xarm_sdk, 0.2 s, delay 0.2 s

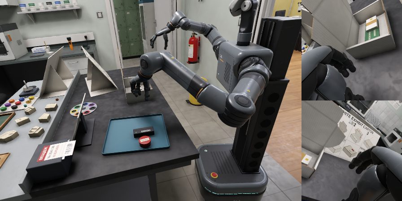R 488 -289 247, 20 0 -98, 98 0 20, 73, tips 17 2 124, 28 91 125, 6 92 125, -17 92 121. L 590 185 114, 2 -1 -100, -67 74 -2, 50, tips 17 -14 124, 27 -80 125, 6 -80 125, -13 -40 67. Base. Camera 498 936 500, 6 -87 -48, -100 -2 -8
right.set_servo_cartesian([488.2, -289.2, 247.1, 168.7, -0.1, 90.1])
right.set_gripper_position(646)
right.move_thumb(17.0, 2.0, 124.2)
right.move_index(27.6, 91.2, 125.0)
right.move_middle(5.6, 91.7, 124.6)
right.move_ring(-16.6, 92.0, 121.1)
left.set_servo_cartesian([589.8, 184.6, 114.4, -179.1, 0.5, -137.7])
left.set_gripper_position(442)
left.move_thumb(16.7, -13.6, 123.6)
left.move_index(26.6, -80.0, 124.7)
left.move_middle(5.6, -80.0, 124.6)
left.move_ring(-13.1, -40.5, 66.8)
base.move(0.0, 0.0, 0.0)

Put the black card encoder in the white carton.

right.set_servo_cartesian([488.5, -289.4, 247.0, 168.7, -0.1, 90.1])
right.set_gripper_position(645)
right.move_thumb(17.1, 1.7, 124.1)
right.move_index(27.4, 91.4, 124.9)
right.move_middle(5.6, 92.1, 124.6)
right.move_ring(-16.9, 91.8, 121.1)
left.set_servo_cartesian([577.7, 269.8, 99.2, -179.6, 0.3, -155.0])
left.set_gripper_position(446)
left.move_thumb(16.8, -13.5, 123.6)
left.move_index(26.6, -79.9, 124.7)
left.move_middle(5.6, -80.4, 125.2)
left.move_ring(-13.1, -40.5, 66.9)
